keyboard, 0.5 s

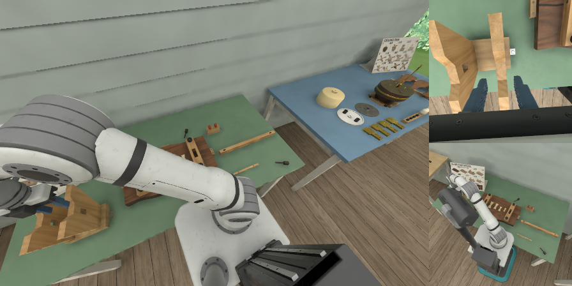R -543 528 109, -1 100 0, 92 1 39, 41. Base. Camera 777, 0 81 59, 100 0 0

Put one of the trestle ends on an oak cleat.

> f50 w1 q1
